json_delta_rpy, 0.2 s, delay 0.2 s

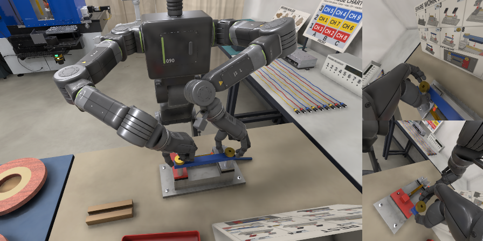R 500 -79 161, -1 1 -100, -36 93 1, 37, tips 15 21 124, 24 73 125, 7 72 126, -10 40 66, -21 39 60. L 500 83 162, 1 0 -100, -39 -92 0, 37, tips 15 -21 124, 24 -73 125, 7 -73 125, -10 -40 66, -22 -39 59. Base. Camera 895 -127 638, -77 11 -63, 17 98 -3

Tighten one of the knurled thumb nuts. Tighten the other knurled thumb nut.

{"right": {"position": {"x": -0.7, "y": 0.9, "z": -0.2}, "rotation": {"roll": -0.1, "pitch": 0.1, "yaw": -1.6}, "grip": 0.25, "thumb": {"thumb_x": 0.1, "thumb_y": 2.9, "thumb_z": 0.0}, "index": {"index_x": 0.0, "index_y": -3.8, "index_z": 0.0}, "middle": {"middle_x": 0.0, "middle_y": 2.7, "middle_z": 0.3}}, "left": {"position": {"x": -0.3, "y": 0.1, "z": -1.0}, "rotation": {"roll": -0.1, "pitch": 0.5, "yaw": -1.3}, "grip": 0.25, "thumb": {"thumb_x": 0.1, "thumb_y": -2.9, "thumb_z": 0.0}, "index": {"index_x": 0.0, "index_y": 3.1, "index_z": 0.0}, "middle": {"middle_x": 0.0, "middle_y": 3.1, "middle_z": 0.0}}}
